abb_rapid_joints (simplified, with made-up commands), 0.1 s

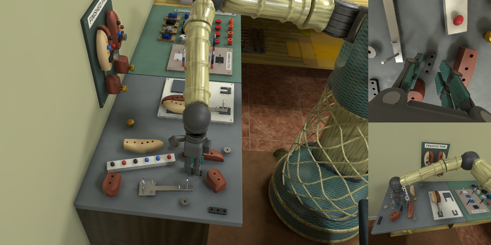R joints 108 48 57 93 -78 -70 105, 800 -325 42, -1 0 -100, -91 -42 1, 38. Torso joints 590. Base. Camera 1351 99 953, -53 -46 -71, -66 75 2
MoveAbsJ [107.8,47.5,56.6,93.3,-78.4,-70.2,105.4], v10, fine, tool0;
g_MoveTo 37.9;
Set_torso [589.8];
Set_base [0.0,0.0,0.0];

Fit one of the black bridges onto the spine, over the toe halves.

MoveAbsJ [107.0,47.2,55.9,93.1,-78.8,-68.8,105.5], v100, fine, tool0;
